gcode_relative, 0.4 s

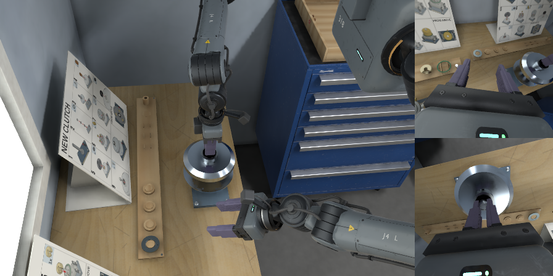R 415 22 159, 0 0 -100, -1 100 0, 16. L 424 287 214, 75 -33 -57, -41 -91 0, 60. Base. Camera 526 782 1073, -9 -65 -75, -99 10 3

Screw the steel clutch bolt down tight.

T1 G91 G1 X0.2 Y-0.3 Z-0.2 A0.0 B0.0 C-0.3 S30.9
